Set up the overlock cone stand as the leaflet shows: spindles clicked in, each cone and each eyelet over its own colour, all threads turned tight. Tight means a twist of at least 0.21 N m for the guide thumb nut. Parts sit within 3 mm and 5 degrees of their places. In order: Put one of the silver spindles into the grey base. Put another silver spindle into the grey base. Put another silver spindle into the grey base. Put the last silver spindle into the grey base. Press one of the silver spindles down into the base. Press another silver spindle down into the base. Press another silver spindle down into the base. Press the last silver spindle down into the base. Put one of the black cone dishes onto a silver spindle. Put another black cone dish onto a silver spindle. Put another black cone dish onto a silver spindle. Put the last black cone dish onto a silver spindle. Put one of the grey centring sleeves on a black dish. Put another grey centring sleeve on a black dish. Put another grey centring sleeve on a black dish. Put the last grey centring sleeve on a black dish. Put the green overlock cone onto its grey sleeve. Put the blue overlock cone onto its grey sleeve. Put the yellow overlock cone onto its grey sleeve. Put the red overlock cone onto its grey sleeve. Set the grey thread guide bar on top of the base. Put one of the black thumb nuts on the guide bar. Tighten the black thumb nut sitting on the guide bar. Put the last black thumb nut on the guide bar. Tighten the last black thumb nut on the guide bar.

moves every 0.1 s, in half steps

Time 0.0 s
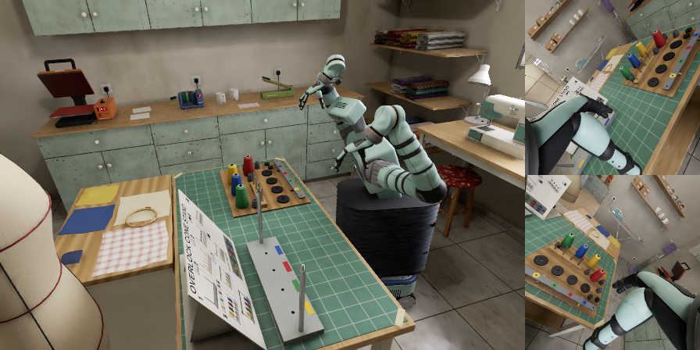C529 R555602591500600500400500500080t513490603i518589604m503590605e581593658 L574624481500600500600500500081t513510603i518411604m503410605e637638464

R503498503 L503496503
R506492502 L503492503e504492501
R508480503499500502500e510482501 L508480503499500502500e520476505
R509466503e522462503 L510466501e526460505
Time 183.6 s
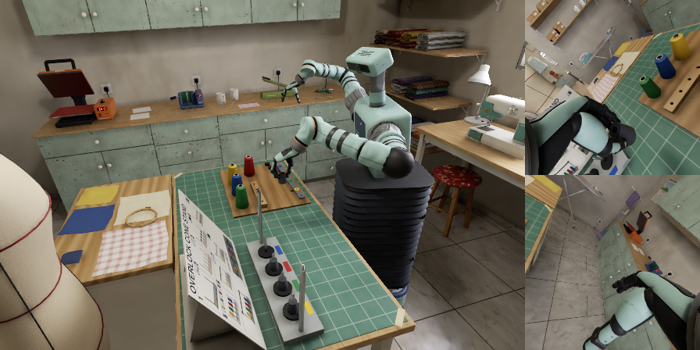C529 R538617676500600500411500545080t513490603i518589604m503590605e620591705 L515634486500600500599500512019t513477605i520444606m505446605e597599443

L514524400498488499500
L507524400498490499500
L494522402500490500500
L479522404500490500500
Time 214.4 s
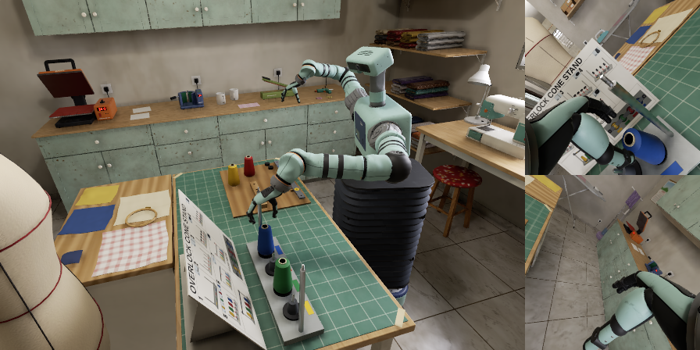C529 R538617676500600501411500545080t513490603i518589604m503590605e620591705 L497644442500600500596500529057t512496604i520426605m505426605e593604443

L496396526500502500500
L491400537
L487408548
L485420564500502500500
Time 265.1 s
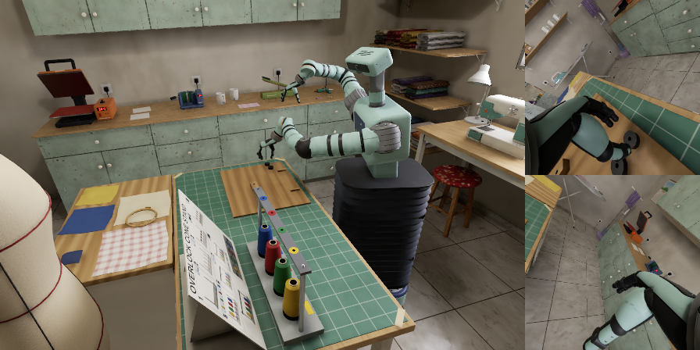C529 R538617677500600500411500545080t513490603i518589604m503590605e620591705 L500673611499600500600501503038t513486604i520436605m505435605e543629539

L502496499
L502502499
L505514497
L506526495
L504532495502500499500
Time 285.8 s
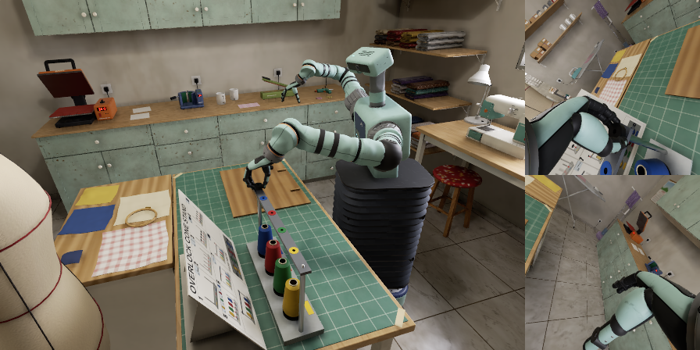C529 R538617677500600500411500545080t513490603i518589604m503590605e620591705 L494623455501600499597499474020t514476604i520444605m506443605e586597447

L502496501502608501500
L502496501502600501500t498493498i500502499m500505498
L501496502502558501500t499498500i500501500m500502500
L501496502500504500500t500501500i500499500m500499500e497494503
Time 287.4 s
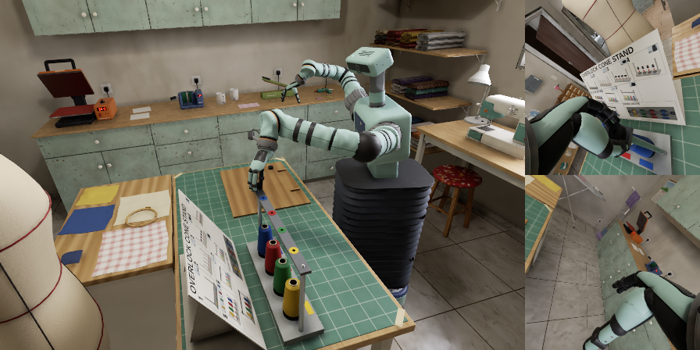C529 R538617676500600501411500545080t513490603i518589604m503590605e620591705 L493623455500600501541499591029t513481605i520440605m505440605e572592456

L502494499498438499500t500499500
Lt500495498i499502499m500500499
Lt501492497i499503499m500502498
Lt501489497i499504499m500504498
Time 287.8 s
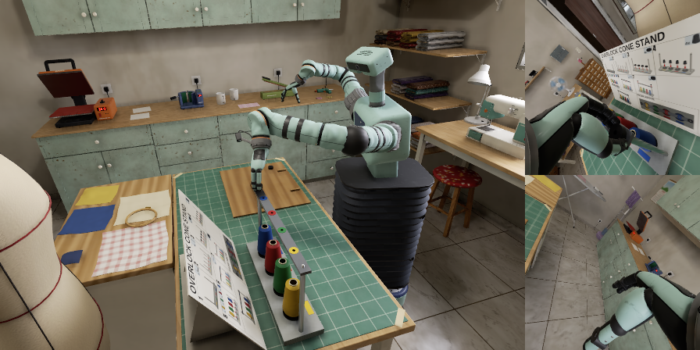C529 R538617677500600500411500545080t513490603i518589604m503590605e620591705 L493623455500600500505500600022t512478604i520444605m505443605e567590460

L504496499498508499500t501490498
L504498499500544500500
L504498499502586499500i500504499
L504496499501606498500
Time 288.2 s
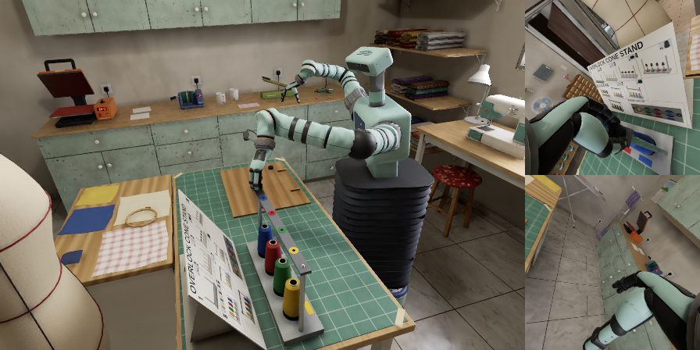C529 R537617677500600500411500545080t513490603i518589604m503590605e620591705 L493623455500600500538500593020t514476604i520444605m506443604e573592455

L502498499500608500500t499492498m500504499
L502498499502610501500
L502496501502610501500
L502496501501610502500
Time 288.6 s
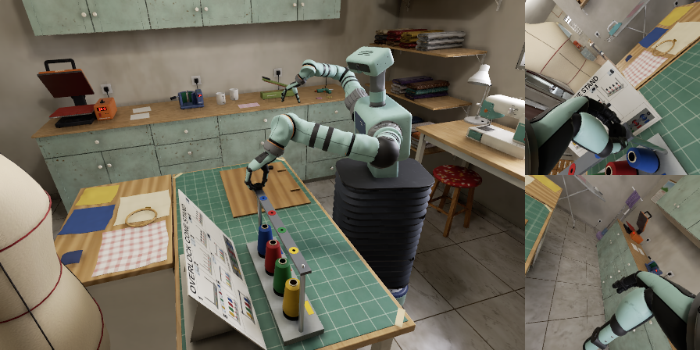C529 R538617677500600500411500545080t513490603i518589604m503590605e620591705 L493623455501600500594499535020t514476604i520444605m506443605e586595447

L502496499501610502500
L502496499502608501500
L502496501502608501500
L502496501502608501500e429522535
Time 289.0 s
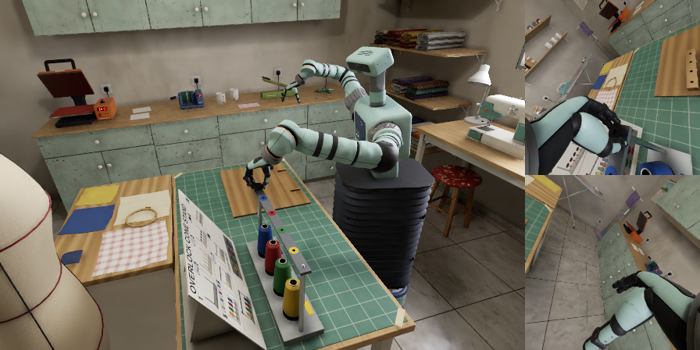C529 R538617677500600500411500545080t513490603i518589604m503590605e620591705 L494623455501600499594499465020t514476604i520445605m506443605e582599448

L502496501502600501500t499494498i499503499m500503499
L501496502499556502500t500498500i500501500m500501500
L501496502499502502500t500501500i500499500m500499500
L504496501500450500500t499501500m500498500
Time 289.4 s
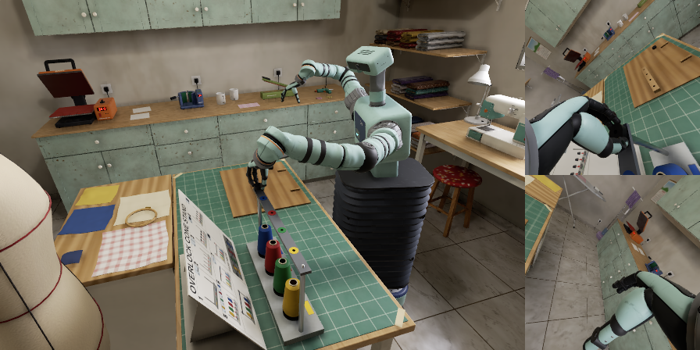C529 R537617677500600500411500545080t513490603i518589604m503590605e620590705 L493623455500600500564500423022t514478604i520444605m506443605e573601453

L504496501500412500500t499501500i500498500m500497500
L502496501500398500500t500501500i500497500m500497500
L502496501500396500500t500502500i500497500m500497500
L501498502499396502500i500498500m500499500
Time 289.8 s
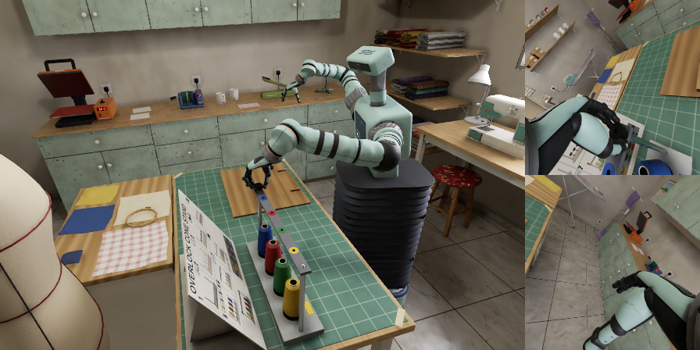C529 R538617676500600501411500545080t513490603i518589604m503590605e621590705 L494623455501600499599499485027t513480604i521441605m506439605e586596447

L499498502501396502500t500503500
L500496500501394502500i500499500
L500496500500394500500
L500496500500394500500t499501500i499499500m500499500
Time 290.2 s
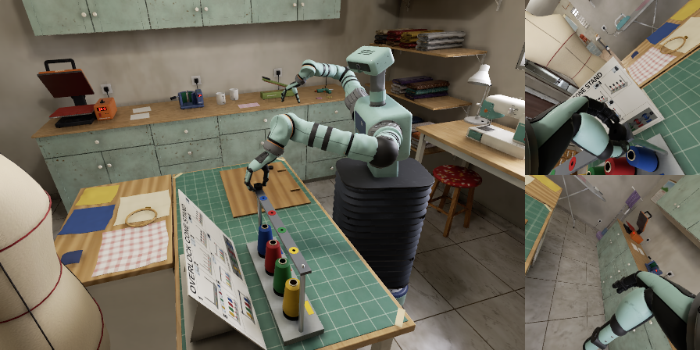C529 R538617677500600501411500545080t513490603i518589604m503590605e620590705 L493623455500600501580499560030t513482604i521440605m506439605e583594449

L502496499498394499500t499497500i499502500m500502500e435488543
L502496499498396499500t499495500i500504500m500504500
L502494501498402499500t500495500
L502492501498440499500t501500500i500504500m500504500
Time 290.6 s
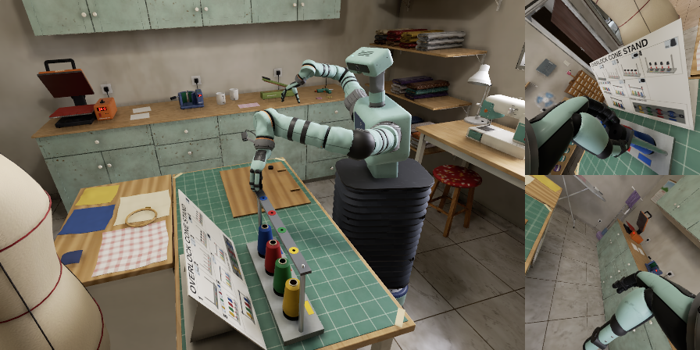C529 R537617677500600500411500545080t513490603i518589604m503590605e620591705 L493623455500600501514500599025t512480605i520443605m506442605e569591458

L504494499498486499500t501499499i500499500m500499500
L504498499501542498500t501495499i499500500m500501500
L504498499501586498500t501490498i499502499m499503499
L504498499500604500500t500490498i499504499m499505499
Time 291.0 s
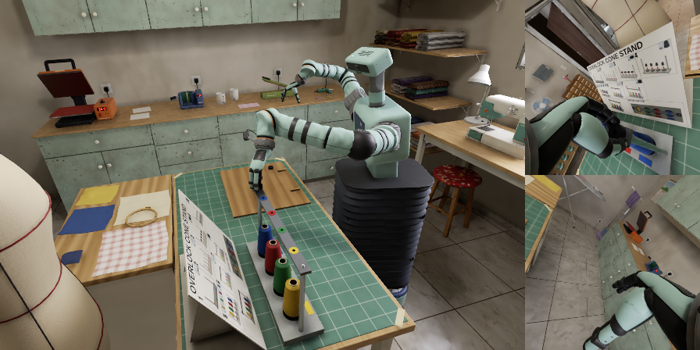C529 R538617677500600500411500545080t513490603i518589604m503590605e620591705 L493623455500600500537500593022t514477604i520443605m505443605e573593455

L504496499500610500500t499490498
L502496499500610500500
L502496499502610501500i500504499m500505498
L502496499502610501500
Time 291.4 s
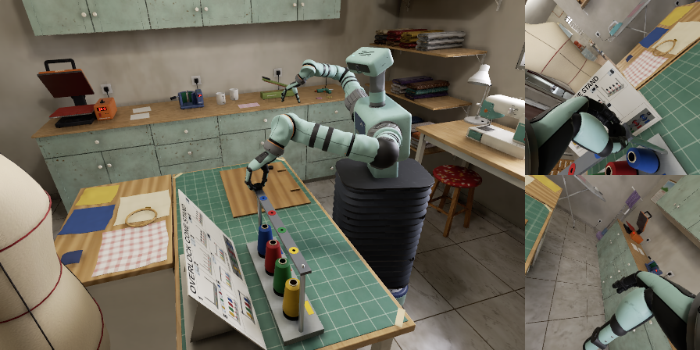C529 R538617677500600500411500545080t513490603i518589604m503590605e620591705 L493623455501600500594499535020t514476604i519444605m505443605e586595447

L502496499502610501500e506506495
L502496499502608501500
L501496498501608502500
L500496500501610502500
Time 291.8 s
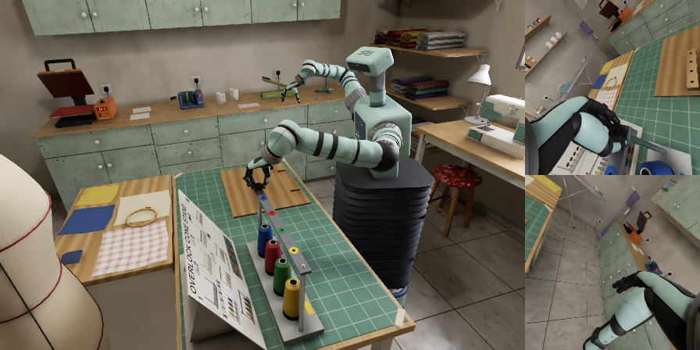C529 R538617677500600500411500545080t513490603i518589604m503590605e620591705 L494623455501600499594499465020t514476604i520444605m505443605e583598448

L502496501502602501500t498493498i500503500m500503499
L501496502502556501500t499498500i500501500m500501500
L501496502500502500500t500501500i500499500m500499500
L502496501500450500500t500501500i500498500m500498500
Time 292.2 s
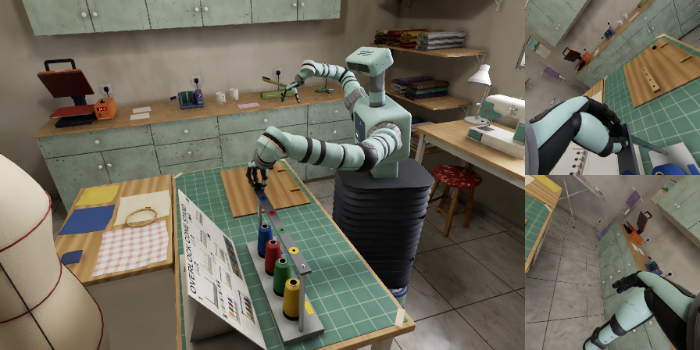C529 R537617676500600501411500545080t513490603i518589604m503590605e620591705 L494623455500600500564499423022t515478605i520444605m505443605e573601453

L502496501500412500500t500501500i500497500m500497500
L504496501499400502500t500501500i500497500m500497500
L502498501499396502500t500502500i500497500
L499496502501396502500t500503500
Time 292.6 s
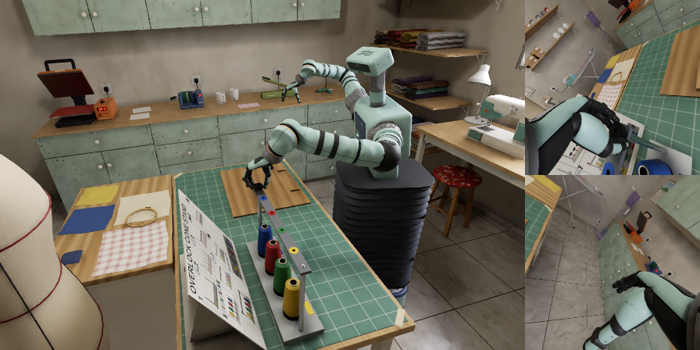C529 R538617676500600501411500545080t513490603i518589604m503590605e620591705 L494623455501600499597499475026t514479605i520441605m505440605e587596447

L499496502501396502500t499503500i500499500
L499496502500394500500m500499500
L500496500500394500500t499502500
L502496499499394502500t499501500e445490531
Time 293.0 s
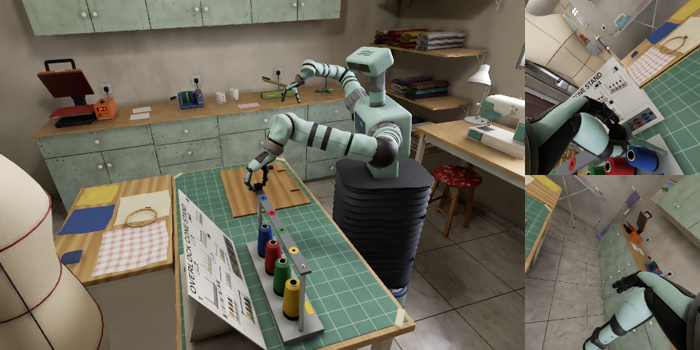C529 R538617677500600501411500545080t513490603i518589604m503590605e620591705 L493623455500600501580499560031t514482605i520439605m505439605e582595449

L502496499498394499500t499496500i500502500m501502500
L502496499498394499500t499494500i500504500m501504500
L502496501498402499500
L502494501498440499500t500499500i500504500m500504500
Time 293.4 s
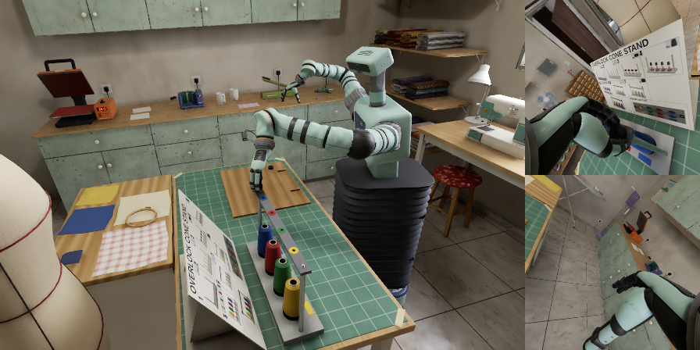C529 R538617677500600501411500545080t513490603i518589604m503590605e620591705 L493623455499600500514500599025t511479605i520442605m506442605e569591458

L502496499498480499500t501498499i500499500m499500500
Lt501494499i500501500m500501500
Lt501489498i499502500m500503499
L502498499501508498500t501493499i500501500m500501500
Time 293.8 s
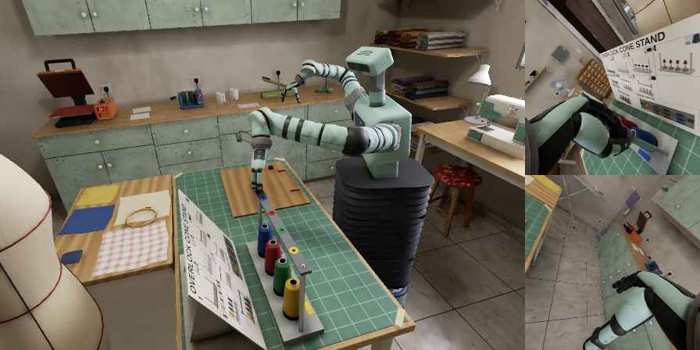C529 R538617677500600500411500545080t513490603i518589604m503590605e620591705 L493622455499600499505501600023t512479605i520443605m505443605e567590460

L502498499501544498500t501493498m500501499
L502498499502586499500t501493498i500502499m500502499
L503498497502606501500t500492498i499503499m500503499
L503498497500610500500t500491498i499504499m500504499
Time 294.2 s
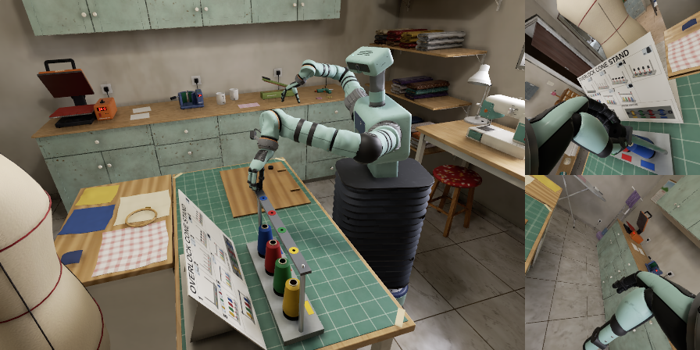C529 R538617677500600500411500545080t513490603i518589604m503590605e620591705 L493623455500600500556499583022t513477604i520443605m505443605e577594452

L502498499500610500500
L500496500502610501500t499490497i500504499m500504499
L502496501502608501500e531500486
L502496501501608502500
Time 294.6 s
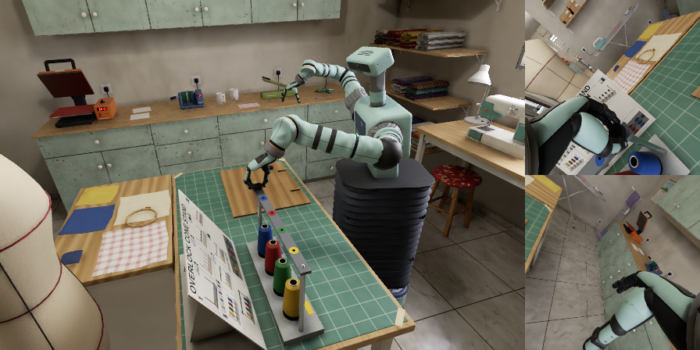C529 R538617676500600500411500545080t513490603i518589604m503590605e620591705 L494623455501600500599499515021t513477604i520444605m505443605e587595447

L502496501501608502500
L502496501502608501500
L502496501502610501500
L501496502502602501500t500492498i499503499m500503499
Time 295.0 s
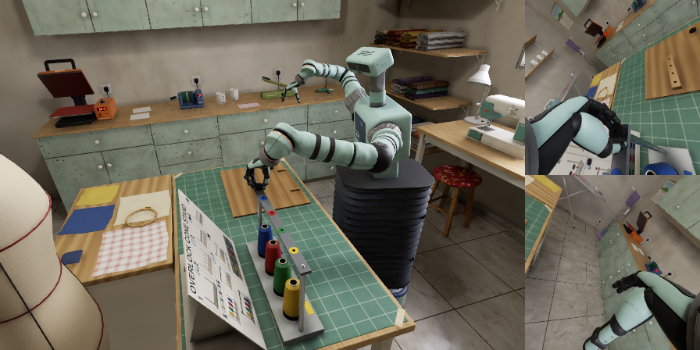C529 R538617676500600501411500545080t513490603i518589604m503590605e620591705 L494623455500600500578500438021t513477604i520444605m505443605e578600450

L501496502500556500500t500497500i500501500m500501500
L501496504500502500500t500501500i500499500m500499500
L503496503500448500500t499501500i500498500m500498500
L504496501498412499500t499501499i500497500m500497500
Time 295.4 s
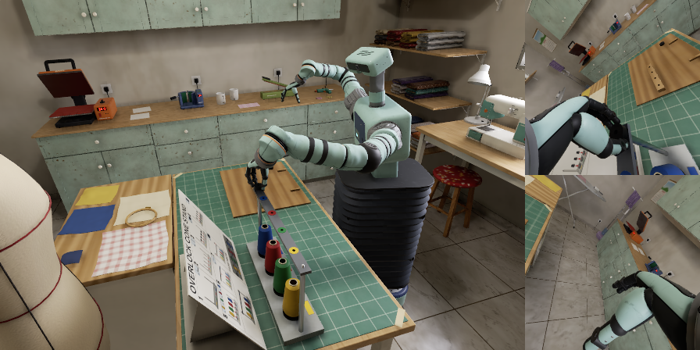C529 R537617676500600500411500545080t513490603i518589604m503590605e620591705 L493623455500600500568500427024t513479605i520443605m505443605e577600451

L504496501500398500500t500501499i500497500m500497500
L501498502499396502500t500502500m500497500
L499498502499396502500t500502500
L499496502501396502500t500502500m500499500
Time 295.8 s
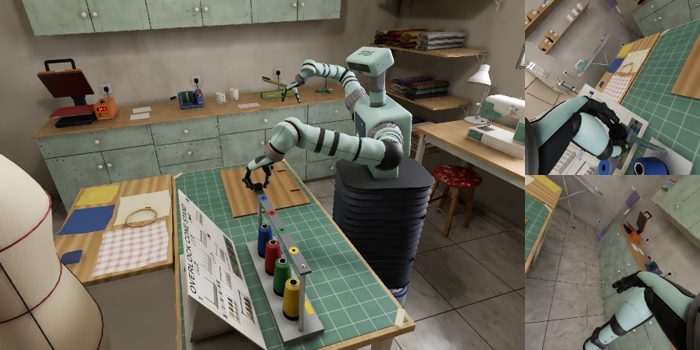C529 R538617677500600501411500545080t513490603i518589604m503590605e620591705 L493623455501600499600499505029t513481604i520440605m505439605e587596447

L500496500501396502500t500502500i500499500
L501496498500394500500
L502496499500394500500
L502496501498394499500t500498501i500501501m500502501e435486543
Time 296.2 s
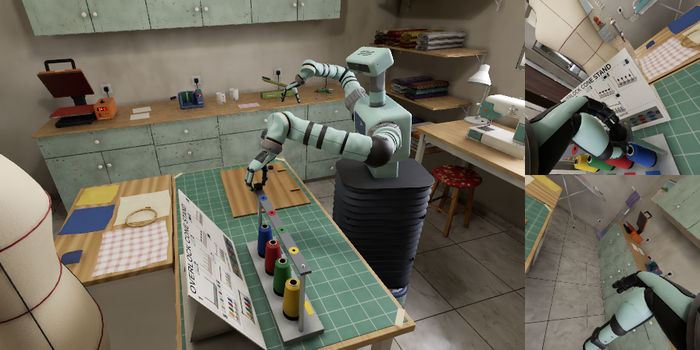C529 R538617677500600501411500545080t513490603i518589604m503590605e620591705 L493623455500600501566499575031t512482604i520439605m505438605e579594451

L502496499498394499500t500496500i500504500m500504500
L502494499498402499500t500496500i500504500m500505500
L502494501498440499500t500495500i500505500m500505500
L502496501498486499500t501498500i499500500m500501500
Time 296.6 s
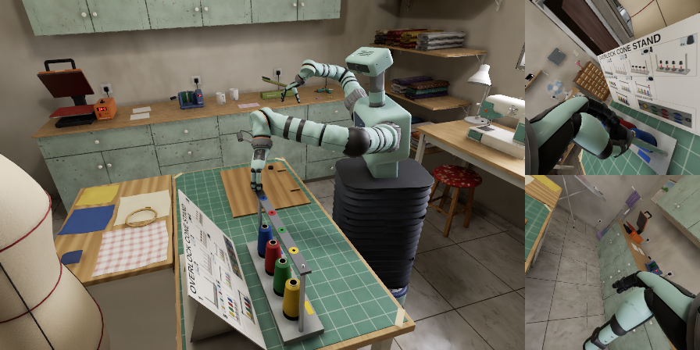C529 R537617677500600500411500545080t513490603i518589604m503590605e620591705 L493622455499600500509500600025t512480604i520442605m505443605e567590460

L504498499501542498500t501494499i499501500m500501499
L504498499501586498500t501491498i499503499m500504498
L504498499500604500500
L502498499500608500500t500490498i500506499m500506499
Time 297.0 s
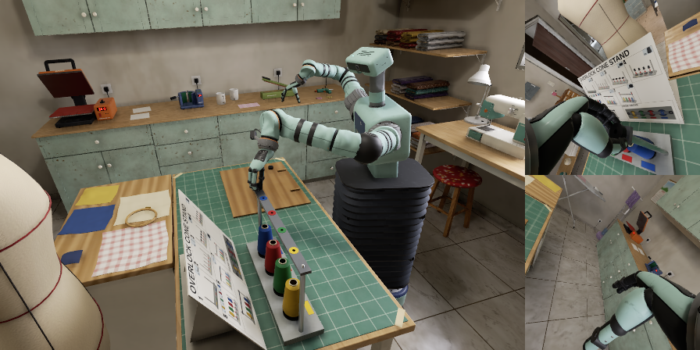C529 R538617677500600500411500545080t513490603i518589604m503590605e620591705 L493623455500600500555500583022t513478604i519443605m505443605e577594452

L502498501500610500500
L502496501502610501500t499490498
L502498501502608499500m500505498
L502498501502608501500
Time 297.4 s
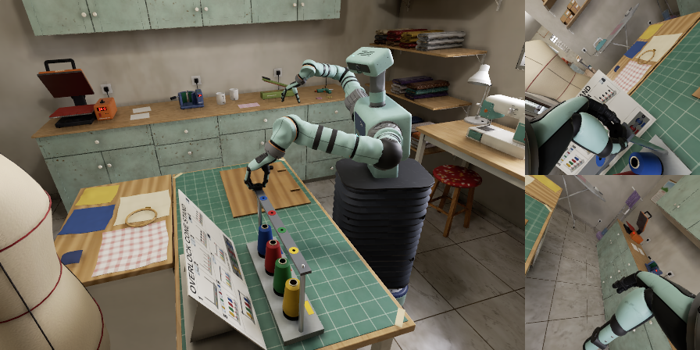C529 R538617676500600500411500545080t513490603i518589604m503590605e620591705 L493623455501600499599499515021t513477604i520444605m505444605e587596447

L502496501502608501500
L502496501500608500500
L502498501500608500500
L504496501500600500500t500492498i500503499m500504499
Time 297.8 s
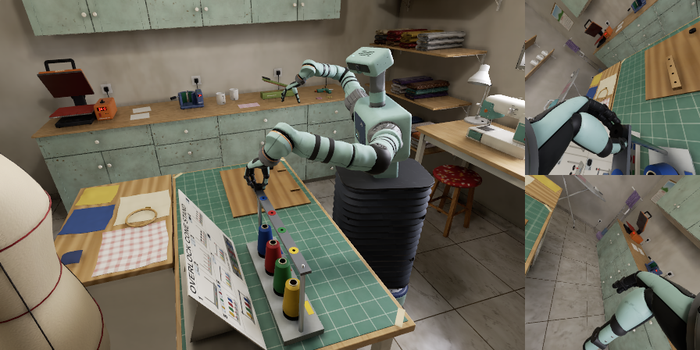C529 R538617676500600501411500545080t513490603i518589604m503590605e620591705 L493623455501600500579500438021t513478605i520444605m505444605e578601450

L503496503499556502500t500497500i500501500m500501500
L503498503499502502500t500501500i500499500m500499500e498494499
L504496501498450499500t499501500i500498500m500498500e544486473
L504496499499412498500t500501500i500497500m500497500
